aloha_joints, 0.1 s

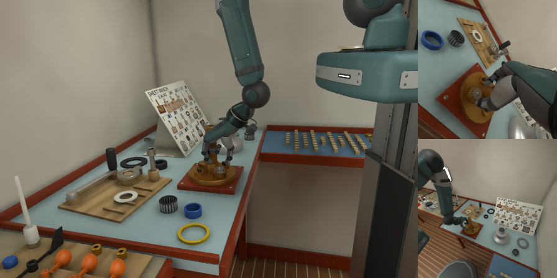R joints 27 58 137 -54 -19, 389 -162 85, -4 -20 -98, 98 -20 0, 24, tips 16 20 124, 15 74 125, 6 43 74. Torso joints 814. Base. Camera 416 645 408, 0 -95 -30, -100 1 -4
[0.465, 1.020, 2.391, -0.939, -0.336, 0.25, 0.016, 0.020, 0.124, 0.015, 0.074, 0.125, 0.006, 0.043, 0.074, 0.814, 0.000, 0.000, 0.000]

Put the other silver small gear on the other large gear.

[0.440, 0.846, 2.429, -0.743, -0.304, 0.25, 0.016, 0.020, 0.124, 0.015, 0.073, 0.125, 0.006, 0.043, 0.074, 0.814, 0.000, 0.000, 0.000]
